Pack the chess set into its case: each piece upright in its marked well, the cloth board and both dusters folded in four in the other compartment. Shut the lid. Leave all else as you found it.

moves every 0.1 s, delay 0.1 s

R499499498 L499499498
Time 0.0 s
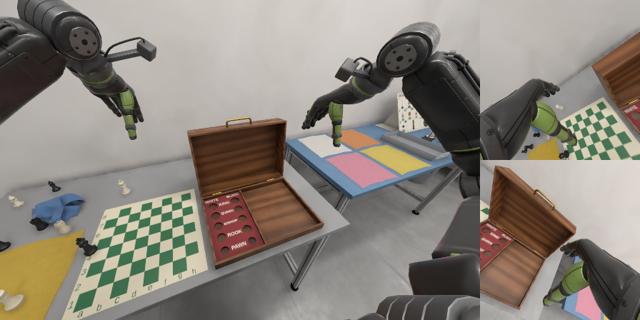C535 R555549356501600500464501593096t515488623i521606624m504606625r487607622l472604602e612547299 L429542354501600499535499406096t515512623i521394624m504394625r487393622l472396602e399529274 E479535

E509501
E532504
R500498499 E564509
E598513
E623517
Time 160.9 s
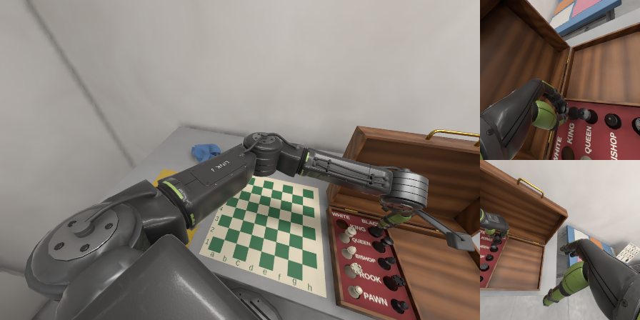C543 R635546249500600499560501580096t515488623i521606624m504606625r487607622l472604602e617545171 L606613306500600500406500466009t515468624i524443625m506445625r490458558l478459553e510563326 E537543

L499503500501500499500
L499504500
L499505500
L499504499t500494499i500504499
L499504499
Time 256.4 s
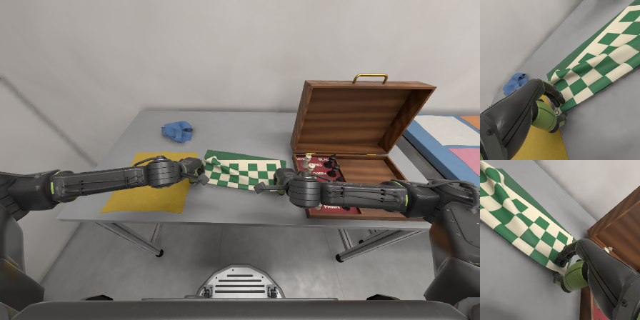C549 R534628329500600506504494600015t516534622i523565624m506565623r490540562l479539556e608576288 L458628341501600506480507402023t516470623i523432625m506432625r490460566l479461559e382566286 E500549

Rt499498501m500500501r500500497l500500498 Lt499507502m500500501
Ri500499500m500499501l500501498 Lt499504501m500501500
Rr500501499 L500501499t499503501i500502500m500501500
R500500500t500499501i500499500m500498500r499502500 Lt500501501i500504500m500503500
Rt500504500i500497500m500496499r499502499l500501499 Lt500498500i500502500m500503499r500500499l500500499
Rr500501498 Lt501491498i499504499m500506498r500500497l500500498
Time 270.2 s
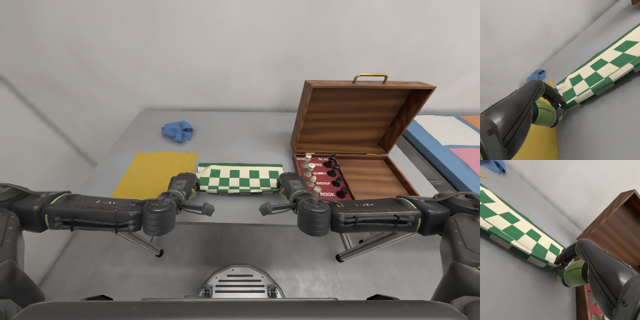C549 R535625326500595530500470595000t516543623i523554624m506554624r490543556l478542551e612579283 L458625326501596529499529404000t516457622i523445625m505447623r490457556l478458551e382572283 E500549

R500502494m499493497 L500502494
R501501495t501511496i499494498m500495498r500499502l500499501 L500501495t501489496i499506498m501504498r500501502l500501501
R501500497499500500500t500499500i500501500m500501500r500497504l501499503 Lt500501500i500500499m501498501r500503504l500501503
Rt500492501i500505500m500505501r500498508l501498507 L500499498499500500500t499507502i500496501m501494502r500501506l501503506
R500499499t499488502i500508501m500509502r500499507l500499504 Lt499512502i500493501m500491502r500501504l501502507
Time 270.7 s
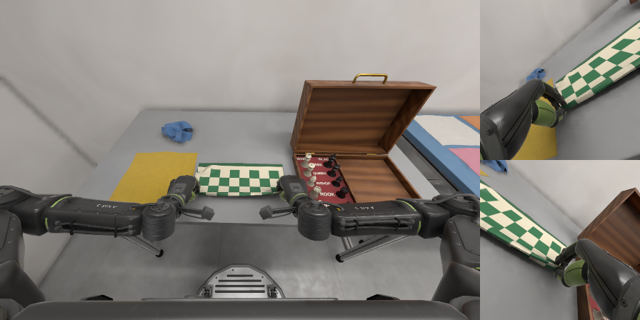C549 R536626324500596529500471596001t516540623i524556624m506556624r490540561l479540555e612579282 L458626324500596528499528404000t516459623i524444625m506445624r490459560l478460554e382573283 E500549

R500499498499500500500m500508501 L500499498499500500500i500493501m500492501
Rt500493500i500506500m500506500r500500502l500500502 Lt500507500i500495500m500495500r500500502
R500499498499500500500t500496500i500503500 L500498498499500500500t500504500i500497500m500497500r500500502
R500499498499500500500t500496500i500504500m500504500 Lt500504500i500496500m500496500r500500502
R500498498499500500500t500497500i500503500l501500501 L500499499499500500500t500504500i500496500m500496500r500500502
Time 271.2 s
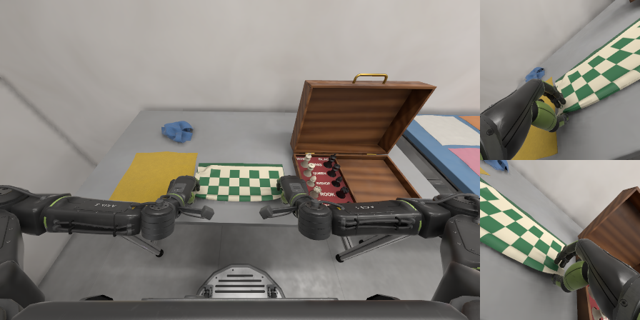C549 R536626323500596527500473596022t515528624i524565625m506565625r490540566l478539558e612579282 L458626324500596527499527404021t515471624i524435626m506435625r490459564l479461559e382572283 E500549

R500498499499500500500t500495500i500505500m500505500 L500499498t500505500i500495500m500495500
R499499499499500500500 L500499498499500500500t500504500m500496500
R500498499499499500500t500495500i500505500m500505500l500500501 L500498499t500505500i500496500m500495500r500501501
R500494500498498500500 L500494501498502500500i500497500
R500489501497496500500t500496500i500504500m500504500 L501489502497504501500t500504500i500496500m500496500
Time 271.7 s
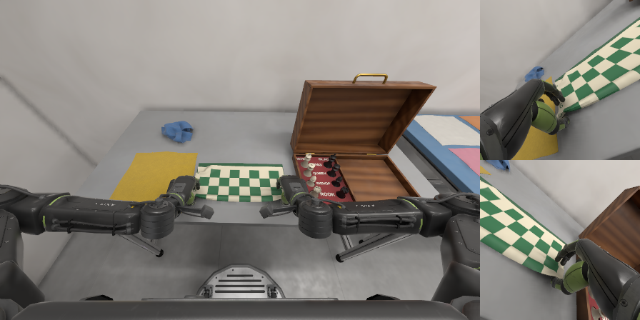C549 R536625323500597525499475597035t515522624i524572625m506572625r490540566l479539560e613578282 L458625324501597524498524403035t515478624i524428626m506428625r490460566l479461559e381571283 E500549

R499484502496493500500 L501485504496507501500t500503500i500497500
R499481504496492500500t500496500i500504500m500504500e508479500 L500482506496508500500t500504500i500496500m500496500
R499480505496492500500e508478500 L500480506496509500500
R499480504496492500500t500497500i500503500 L500480506496508500500t500503500i500497500m500497500
R500483504497493500500i500501500m500501500 L500483505497507501500
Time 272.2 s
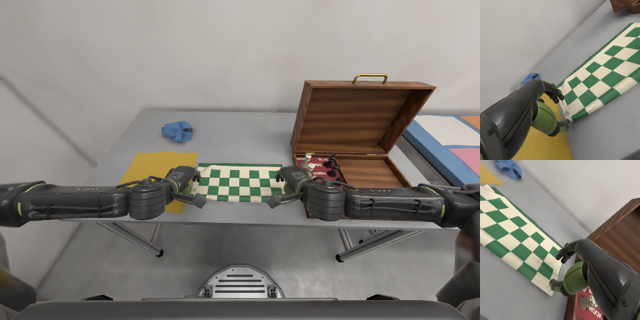C549 R535616325497598517486483597045t515517624i524577625m506577625r490540566l479539560e616569282 L458617326503599517484517403045t515483624i524423626m506423625r490460566l479461559e378562281 E500549

R500488502498495500500 L501487504498505500500
R500493501499497500500
L500497500499501500500
hold
L500499499
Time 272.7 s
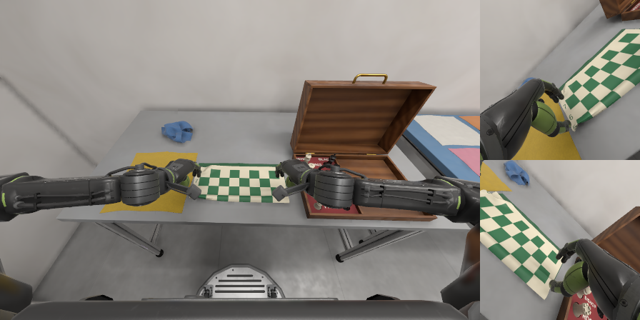C549 R535613326497599515480484597046t514516624i524577625m506577625r490540566l479539560e617566282 L459613328503599514479514403047t515484624i524422626m506422626r490460566l479461559e377560280 E500549

hold
R499499499499497499500 L502499501500503500500
R497498499499493499500t501499500i500501500m500501500 L504498504500507500500t500501500
R494497500499489499500 L506498507499511501500
R493497500499487499500t500499500 L507498508499514501500i500499500e502491502
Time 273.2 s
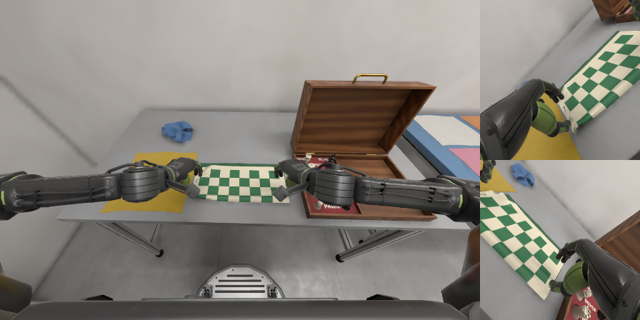C549 R533613326497599513471486595047t515516624i524578625m506578625r490540566l479539560e618565281 L460613329504599513470514406047t515484624i524422626m506422626r490460566l479461559e377559280 E500549

R493497500499485500500 L508498509499515501500
R493498499499484500500t500499500i500501500m500501500 L508497510498515501500t500501500m500499500
R492498499499484499500 L509497510498515501500
R492497500498485499500t500499500 L509497510499516501500i500499500
R492497500498485499500 L509498509499516501500
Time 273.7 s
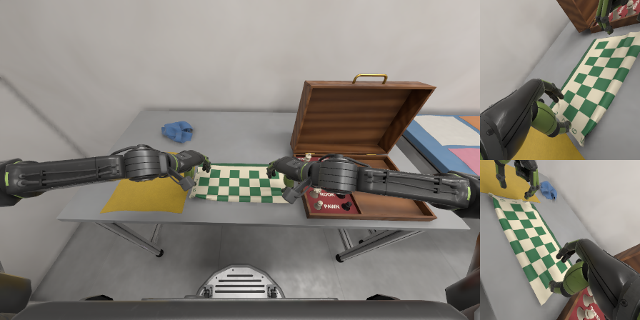C549 R529612326495599510445489583049t515515624i524579625m506579625r490540566l479539560e619562280 L465613335505600509444510418049t515485624i524421626m506421626r490460566l479461559e378555283 E500549

R492497499499485499500t500499500 L508497509499515501500m500499500
R492497499499485499500 L508497510499515501500
R492497500499485499500i500501500m500501500e498489506 L509497510498515501500t500501500i500499500
R492497500498484499500e497490507 L509497510498515501500
R492497500498484499500t500499500e496494507 L509497510499516501500
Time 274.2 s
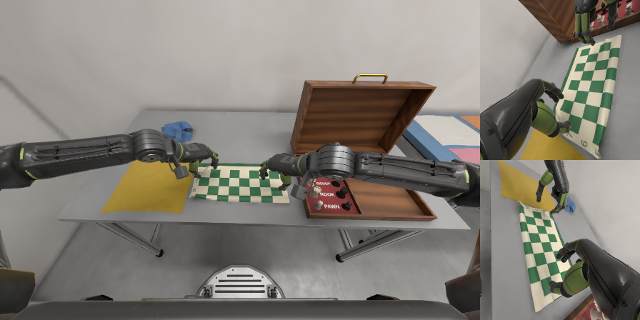C549 R525611326495600505424493564050t515514624i524580625m506580625r490540566l479539560e618557283 L470611340505600504423506436051t515486624i524420626m506420626r490460566l479461559e382551288 E500549

R491498500499485499500e495496508 L509498509499516501500
R490499499499485499500 L511499509499515501500
R485502499499485499500 L516502509499515501500
R479505499499484499500 L521505509500516502500
R477507500499484498500 L523507510500516502500
